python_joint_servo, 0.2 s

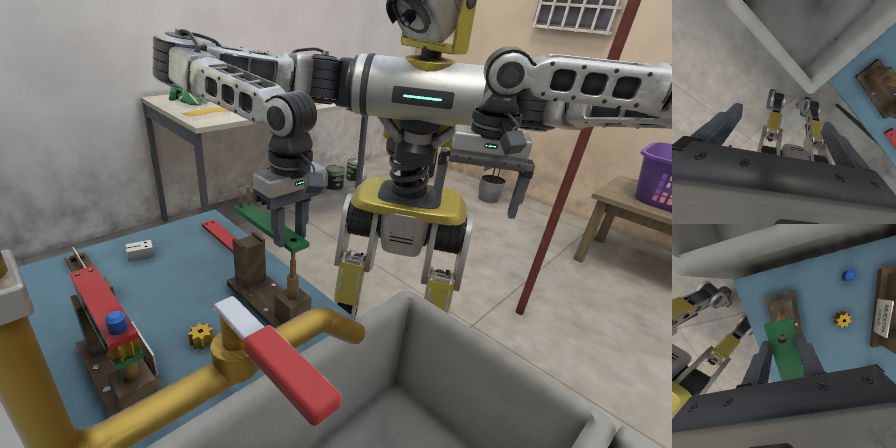R joints 103 49 -104 120 -84 82 12, 375 -173 199, 0 0 -100, 84 -54 0, 35. L joints 108 42 -89 131 -71 91 -91, 294 121 278, 0 0 -100, 0 -100 0, 110. Torso joints 427. Base. Camera 942 42 568, -85 -20 -49, -26 96 6
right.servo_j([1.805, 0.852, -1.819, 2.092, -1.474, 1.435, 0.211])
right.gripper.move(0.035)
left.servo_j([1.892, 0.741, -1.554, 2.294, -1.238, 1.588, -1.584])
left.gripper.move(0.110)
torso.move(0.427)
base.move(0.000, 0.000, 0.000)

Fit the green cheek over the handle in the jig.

right.servo_j([1.801, 0.851, -1.821, 2.092, -1.479, 1.433, 0.213])
right.gripper.move(0.000)
